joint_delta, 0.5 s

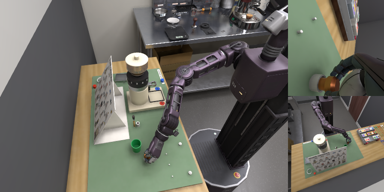R joints 79 -5 -101 58 49 -36 1, 616 177 859, 55 -16 -82, 27 96 0, 26, tips 13 20 104, 20 59 106, 5 60 105, -8 33 52, -17 33 47. Torso joints 632. Base. Camera 684 538 1665, -11 -68 -73, -98 18 -2

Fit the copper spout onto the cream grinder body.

R496510539518494470477485t501517495i499490498m500490497r500500497l500501497 B500500500
